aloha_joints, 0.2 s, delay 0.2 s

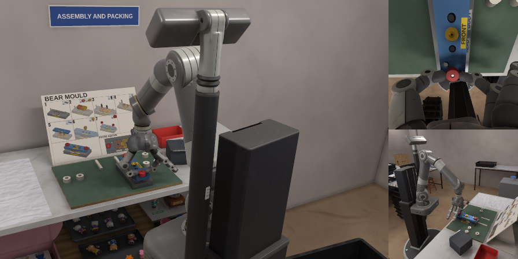R joints -37 9 -47 123 -7 60 75, 468 -50 65, 0 0 -100, -27 -96 0, 26, tips 0 -27 157, 30 124 158, 0 22 160, -30 124 158. Torso joints 596. Base. Camera -639 729 812, 67 -63 -38, -66 -75 6
[-0.648, 0.162, -0.822, 2.148, -0.130, 1.039, 1.307, 0.17, 0.000, -0.027, 0.157, 0.030, 0.124, 0.158, 0.000, 0.022, 0.160, -0.030, 0.124, 0.158, 0.596, 0.000, 0.000, 0.000]

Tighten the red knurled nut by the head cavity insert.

[-0.689, 0.172, -0.869, 2.145, -0.113, 1.044, 1.653, 0.05, 0.000, -0.013, 0.152, 0.030, 0.111, 0.168, 0.000, 0.001, 0.149, -0.030, 0.111, 0.168, 0.596, 0.000, 0.000, 0.000]
